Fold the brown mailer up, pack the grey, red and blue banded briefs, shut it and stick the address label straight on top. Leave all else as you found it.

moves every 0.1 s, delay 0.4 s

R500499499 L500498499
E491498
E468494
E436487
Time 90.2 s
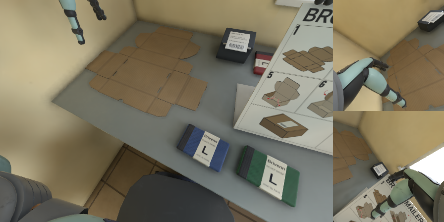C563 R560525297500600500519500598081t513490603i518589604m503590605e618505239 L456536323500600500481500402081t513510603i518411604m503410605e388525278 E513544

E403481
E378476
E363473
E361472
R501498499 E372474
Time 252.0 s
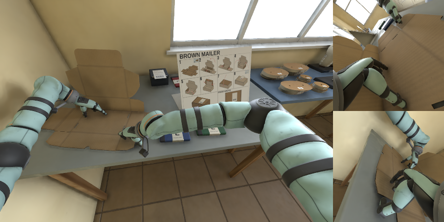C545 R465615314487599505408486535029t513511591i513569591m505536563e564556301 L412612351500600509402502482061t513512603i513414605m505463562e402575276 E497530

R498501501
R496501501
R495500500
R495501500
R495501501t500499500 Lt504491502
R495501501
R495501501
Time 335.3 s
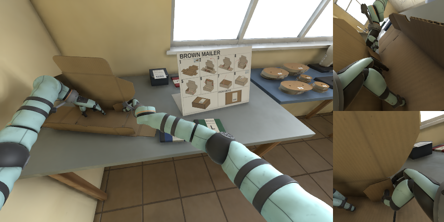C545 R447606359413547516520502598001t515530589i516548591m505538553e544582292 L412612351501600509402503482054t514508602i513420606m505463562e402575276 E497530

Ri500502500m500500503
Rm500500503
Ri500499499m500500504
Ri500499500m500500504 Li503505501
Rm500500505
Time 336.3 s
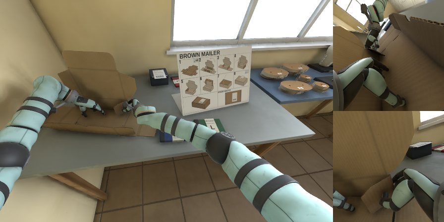C545 R448606359413547517520502598008t515525590i515555592m505536562e544582292 L412612351501600509402503482055t514509602i513420606m505463562e402575276 E497530

Rt499501500
hold
Rm499501502 Li503505501
Ri500496498
hold
Rt501500500
Ri501496498m500501502 Li503506501
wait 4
Ri500495498
hold
hold
Rm501501503
Li504507502
hold
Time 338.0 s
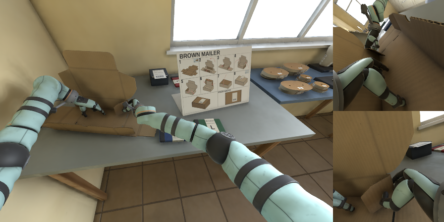C545 R448606359413547517520502598008t514525590i515554592m505536562e544582292 L412612351501600509402503482055t514509602i513420606m505463562e402575276 E497530

Li504506501
Rt501501500
Li504505501
hold
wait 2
Rm499502503
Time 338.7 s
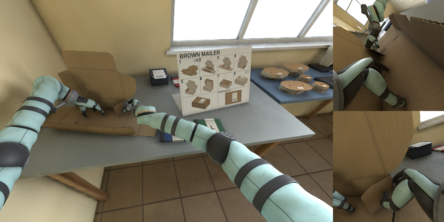C545 R448606359413547517520502598008t515525590i515554591m506536562e544582292 L412612351501600509402503482055t514509602i513421606m505463562e402575276 E497530

hold
Rt500501499 Li504504501
hold
Rm499501503 Li503504501
hold
hold
Ri500495499
hold
Rt499500500 Li504503501
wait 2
Rm500500503
Li503502500
Rt500497500i500498498
R497501499500499500500t500496500i500499498m501501502
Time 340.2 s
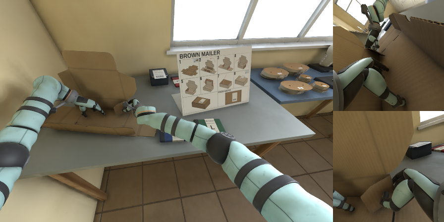C545 R448606359413547517520502598007t514526590i515554592m505537562e544582292 L412612351501600509402503482054t514509602i513420606m505463562e402575276 E497530

R497500498500498500500t500494501i500502498 Li503503501
R497500497499498500500i500502498 Li503505502
R497500497499498500500t500495501i499504499
R497500498499498500500t500498500i499504499 Li503504501
R497500498499498500500t500497500i499506500
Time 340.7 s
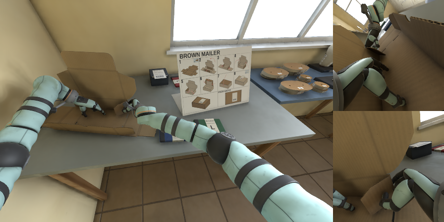C545 R448606359413547516519502598010t514523590i515554591m505536563e544582292 L412612351501600509402502482055t514509602i513420605m505463562e402575276 E497530

R497500498500498500500i499505501 Li503503500
R498500498500498500500t499496500i499505501m500500499 Li503502501
R498500498499498500500 Li503503501
R498500498t498495500i499504500m499499499
R499500498499498500500
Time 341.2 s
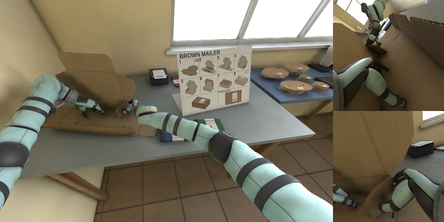C545 R448606357413547513516503599020t514517591i514561590m506537564e546582293 L412612351501600509402503482054t514508602i513420606m505463562e402575276 E497530

R503500499499497498500t500495501i499505501m499499499
R510500501499496495500m500499499 Li503503501
R519500500499495492500t501497501i500503502
R526499497499494487500t500498502i500502502
R529499493499495483500t500498501e527472511
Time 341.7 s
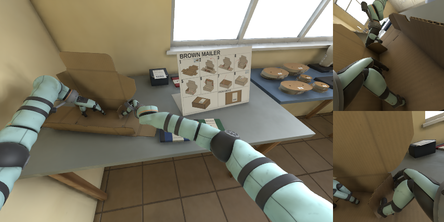C545 R448605356412547509513504599028t512511591i513567591m505537563e548581293 L412612351501600509402503482054t514508602i513420606m505463562e402575276 E497530

R529500489499496481500m500501500 Li503502500
R525501482499497479500t500500499i500499499
R517501474500500479500
R513502469502502478500t500502499i500499500 Li503503501
R511502467503503478500t500505499i500496500m500500499e495483503
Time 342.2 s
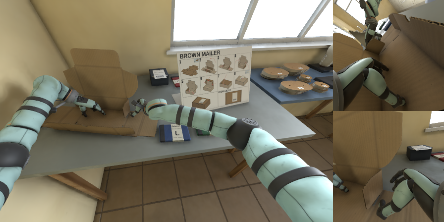C545 R461606353424565503505502600034t512507593i513572594m505536562e559572298 L412612351501600509402503482054t514508602i513420606m505463562e402575276 E497530

R508502475502502483500t500501499i500499498m500499500
R503500489501501491500i500500498 Li503505501
Rm500500501
Ri500501500
R499501501
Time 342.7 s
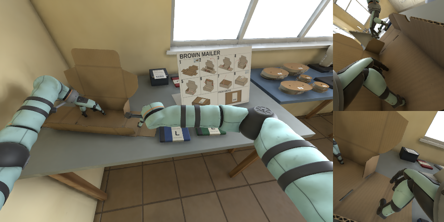C545 R472607338456589508507495600030t512510591i513568592m505537562e563562300 L412612351501600509402502482054t514508602i513420606m505463562e403575276 E497530

hold
Li503505502
Li503506502
hold
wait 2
Li503505501
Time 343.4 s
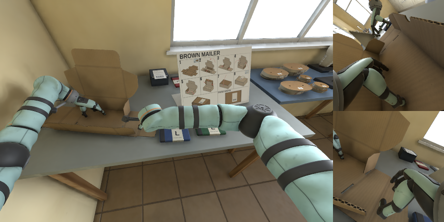C545 R473607337458591508508495600032t513509591i513570591m505537563e562561301 L412612351501600509402502482054t514508602i513420606m505463562e403575276 E497530

Li504504501
hold
Li504503500
hold
Li503502500
Li503503501
hold
Li503504501
Li503505501
hold
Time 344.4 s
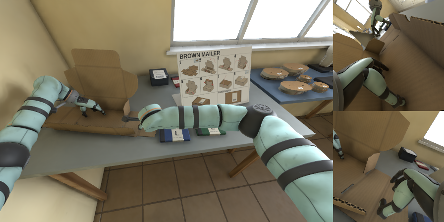C545 R473607337458591508508495600032t513509591i513570591m505537563e562561301 L412612351501600509402502482054t514508602i513420605m505463562e403575276 E497530

hold
hold
Li503506502
hold
Li503507502
Li503506501
Li503505501
hold
Li503504501
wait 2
Li503503500
hold
Li503502500
Li503504501
Li503503501
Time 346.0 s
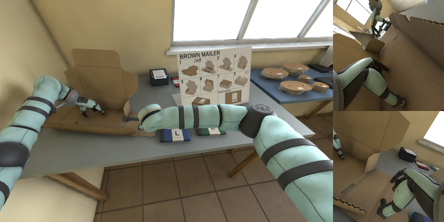C545 R473607337458591508508495600032t513509591i513570591m505537563e562561301 L412612351501600509402503482054t514508602i513420606m505463562e403575276 E497530

Li503504501
hold
Li503505501
hold
Li503506502
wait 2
R500503488500502500500t500502500i500498500m500500499
R500504475500503500500t500505499i500495499m500500498
R497505473500504500500t500502500i500498500m500500499
R491505476499504500500m500500501
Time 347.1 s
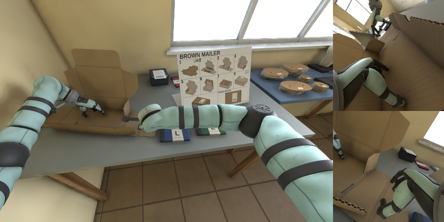C545 R473607337458591508508495600032t513509591i513570591m505537563e562561301 L412612351501600509402503482054t514508602i513420606m505463562e403575276 E497530

R482506484499504500500m500500501e478503500 Li503505501
R476505493500503499500 Li503504501
R484503506500502499500
R496501517t501501500i500498500
R499500522499504500500t501503499 Li503503500
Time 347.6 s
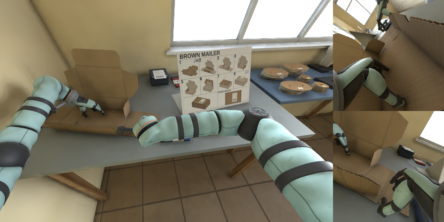C545 R471609326458590510513495599028t512512591i513567591m505537562e560564300 L412612351501600509402503482054t514508602i513420606m505463562e402575276 E497530

R497500522500508500500
R494500517500510500500t500503499i500497499
R491500512500510500500t500508499i501491498m500500498 Li503504501
R491500510501510500500t501515497i502485495m500500497 Li503505502
R492500509501509500500t503521493i504481491 Li503506502
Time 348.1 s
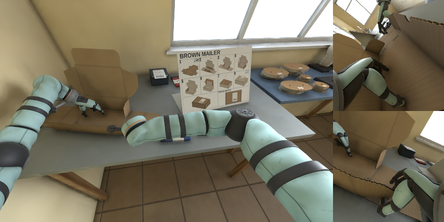C545 R465611329460591512519495598026t513512591i513566592m505537562e552564299 L412611351501600509402503482054t514508602i513420606m505463562e402575276 E497530

R495500506500506500500t503517494i503486494m500500497 Li503505501
Rt500488502i498511505m500500502
R499500501t498479506i497515506m500500503 Li503504501
Rt498481505i497514505
Rt500490503
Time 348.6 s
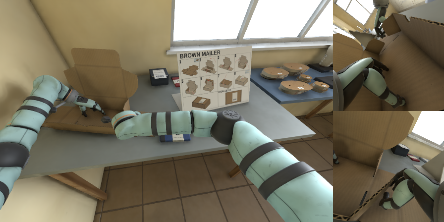C545 R461610336463591520536495593004t514528587i516551586m505537560e543565297 L412611351501600509402503482054t514508602i513420606m505463562e402575276 E497530

Rt500496501m500500501
hold
Rt500501500
hold
Rt501502499
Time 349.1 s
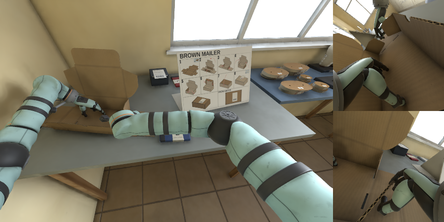C545 R461610337463591520538495592023t513514591i514561591m505537562e541565297 L412611351501600509402503482054t514508602i513420606m505463562e402575276 E497530

Rt501503499
Rt501503499
Rt501503499
hold
Rt501502500 Li503503501
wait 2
Rt500501500
hold
Li503502500
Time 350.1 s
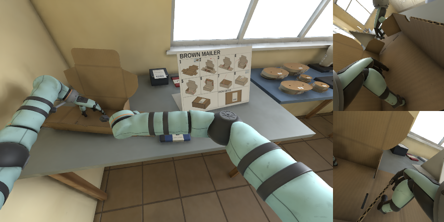C545 R461610337463591520538495592020t514517590i514562591m505537562e541565297 L412611351501600509402503482054t514508602i513420606m505463562e402575276 E497530

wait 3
Li503504502
Li503505502
Li503504501
Rt500499500
R498500499501500503500t499498501 Li503503500
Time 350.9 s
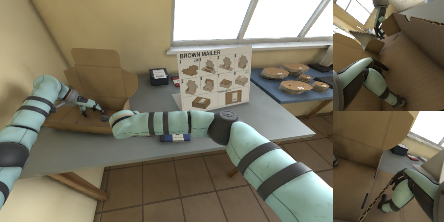C545 R461610337463591520538495592019t514518590i514562591m505537562e541565297 L412612351501600509402502482054t514508602i513419605m505463562e402575276 E497530

R494498496504501511500i500501500
R490498492506502517500t499497501e509518498
R489498491507502518500i500501500e509530494
R490497491507500518500t500496500i499503500e511536491 Li503504501
R492497491506494518500t500496500e517534490 Li503505502
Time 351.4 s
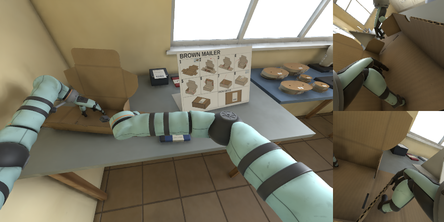C545 R460610336459589522539495592020t513517591i514562591m505537562e542565297 L412612351501600509402502482054t514508602i513419605m505463562e402575276 E497530

R492497491506490517500t500495500i499503500e520531489
R492498490505489516500e518530488 Li503506502
R491499489504489515500t501498500i500501500e515528488
R488499489503489513500t502499500e509523488 Li503505501
R484499491501489510500t502503500i500499500e503515491
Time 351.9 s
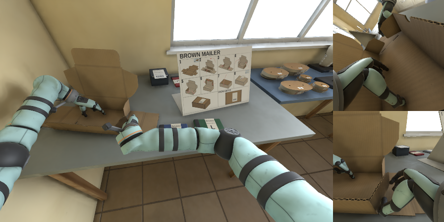C545 R455608331431567528536498593026t512513591i513565591m505537562e549580294 L412612351501600509402502482054t514508602i513420606m505463562e402575276 E497530

R480500496500487506500t504507499i501493498m500500498e497506496 Li503504500
R478500500500488503500t506511498i502487496m500500497e493500500 Li503503500
R481501501500494501500t508512499i502486496e491499500
Rt507494503i499505502m500500502 L497518499i503500501
R486502500500500500500t508488505m500500502 L497519499
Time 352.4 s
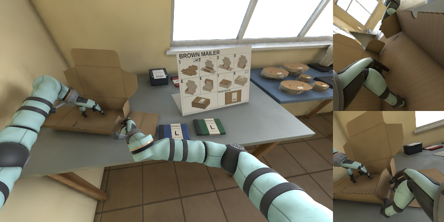C545 R449606325413548514516500599023t506515589i513566591m505537562e555592288 L411612351501600509402503482055t514509602i513421606m505463562e402575276 E497530

Rt509484506 Li503501501
Rt512485506m500500501 Lt504498500i504501501
Rt515488504
R495501502t517490503 Li504500500
R495501501500501500500t519492502 L497519499498500502500
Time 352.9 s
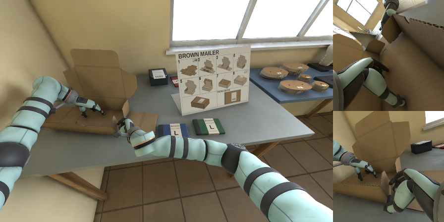C545 R446605325412546506507500600016t504521587i514563591m505537562e555592289 L411612351502600509402503482054t514509602i513422606m505463562e401575276 E497530

R492500500500501500500t518496501 Lt502498501i503499500
Rt517498501 Lt504499501i503501501
Rt516499500 Lt502499500
R488500499t515500500 Lt503499500i502500500
R482500498499503500500t514500500 L498519498t504499500
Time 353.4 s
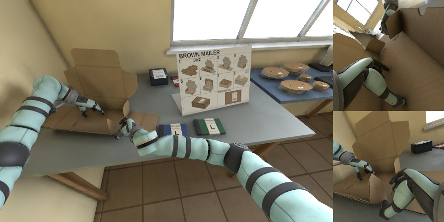C545 R448606325412547505506499600028t508509591i513564591m505536563e558592289 L411611351501600509402503482053t515508602i514421606m505463562e402575276 E497530

R477500498t514501500 L498518498t503499500
R477501499499503499500t514500500 Lt504497501
Lt504497501i502498500
Rt513500501 L497519500
R480503502499504500500 Li501498500
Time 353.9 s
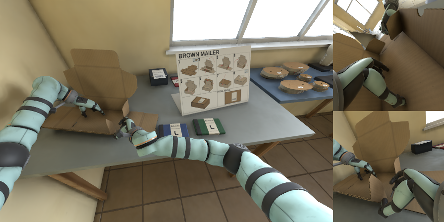C545 R447605324412546506506499600026t510512590i513564591m505536563e556592289 L411611350502600509402503482053t514508602i514422606m505463562e401575276 E497530

hold
R495502502500500499500 L495503502500500499500
Lt504498500
Li500498500
Lt500501500i498493499
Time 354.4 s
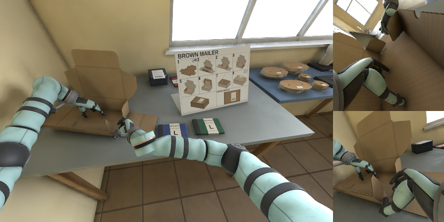C545 R446605324412546505506500600023t509514590i513564591m505536563e554592289 L410612351501600509402503482053t514508603i514422606m505463562e400575276 E497530

Rt506500501 Li498491498
Rt505500502 Li499491497
Lt501500500i499494498
Rt503499502 Li500498499
Rt502499502 Li500499500
